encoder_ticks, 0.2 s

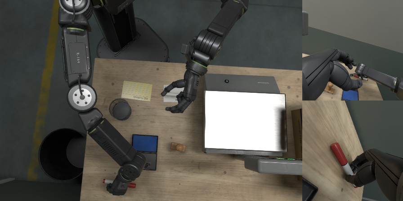R joints 81 43 -101 45 -130 73 -123, 604 -540 14, -35 -32 -88, 65 -76 1, 12, tips 13 28 104, 17 53 105, 4 52 105, -10 47 102, -23 49 92. L joints 84 10 -67 89 -108 42 -105, 512 -205 321, -26 -82 -50, -92 37 -13, 36, tips 12 -15 104, 20 -63 105, 6 -63 105, -9 -34 56, -18 -33 50. Torso joints 744. Camera 565 -316 1052, -12 10 -99, 66 75 0
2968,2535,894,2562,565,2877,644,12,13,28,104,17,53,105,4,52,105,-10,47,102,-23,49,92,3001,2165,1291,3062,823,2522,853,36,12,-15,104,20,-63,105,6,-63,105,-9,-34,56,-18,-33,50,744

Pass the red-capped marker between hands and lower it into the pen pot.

2969,2535,895,2561,567,2877,641,0,14,39,101,17,45,102,4,47,104,-10,48,102,-23,49,92,3001,2165,1291,3061,824,2522,852,36,13,-15,104,20,-63,105,5,-64,105,-9,-34,55,-18,-33,50,744
